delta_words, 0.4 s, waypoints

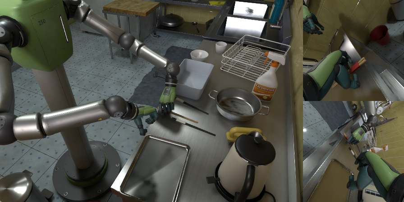R -16 649 579, 38 91 -18, 46 -2 89, 25, tips 17 19 107, 16 74 108, 6 44 74, -10 40 66, -21 39 60. L 72 767 795, 21 97 -15, 51 2 86, 24, tips 16 -20 107, 17 -74 108, 6 -44 74, -10 -40 66, -21 -39 60. Camera 1564, -1 65 76, 100 2 0

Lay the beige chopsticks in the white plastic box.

R right 0 close 1t500500500i501501500m500500500r500500500l501500499 L down 2 away 1 close 8t501496500i501508500m500500499r500500500l500500500
